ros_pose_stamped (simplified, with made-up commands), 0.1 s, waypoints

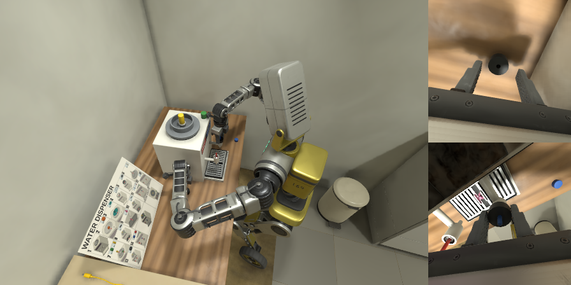R 388 -71 185, -1 0 -100, 4 -100 0, 38. L 433 228 46, 0 0 -100, 34 -94 0, 60. Base. Camera 7 610 1066, 34 -55 -76, -86 -51 -1
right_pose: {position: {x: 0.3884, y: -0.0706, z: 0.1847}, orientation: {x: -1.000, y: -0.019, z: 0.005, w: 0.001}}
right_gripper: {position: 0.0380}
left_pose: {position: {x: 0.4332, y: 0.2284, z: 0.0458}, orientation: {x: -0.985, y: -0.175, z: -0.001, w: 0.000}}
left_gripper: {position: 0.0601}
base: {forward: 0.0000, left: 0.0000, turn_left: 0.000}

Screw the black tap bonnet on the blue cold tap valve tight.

right_pose: {position: {x: 0.3880, y: -0.0703, z: 0.1856}, orientation: {x: -0.995, y: 0.096, z: 0.002, w: -0.004}}
right_gripper: {position: 0.0295}
left_pose: {position: {x: 0.4328, y: 0.2286, z: 0.0463}, orientation: {x: -0.985, y: -0.175, z: -0.001, w: 0.000}}
base: {forward: 0.0000, left: 0.0001, turn_left: 0.000}
